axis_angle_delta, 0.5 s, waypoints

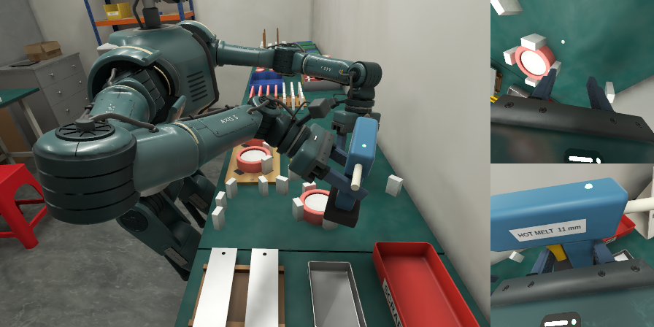R 467 -321 208, 83 -25 -50, -28 -96 1, 58. L 511 -76 108, -11 -23 -97, 90 40 -19, 55. Base. Camera 330 -745 513, -12 84 -52, 99 9 -8

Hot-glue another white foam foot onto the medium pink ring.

right position: 0.0 0.0 0.1; rotation: 0.52 -0.85 0.03 0.1; gripper: 5.5
left position: 4.0 -0.8 0.0; rotation: -0.10 0.06 0.99 47.0
base: 0.0 0.0 0.0
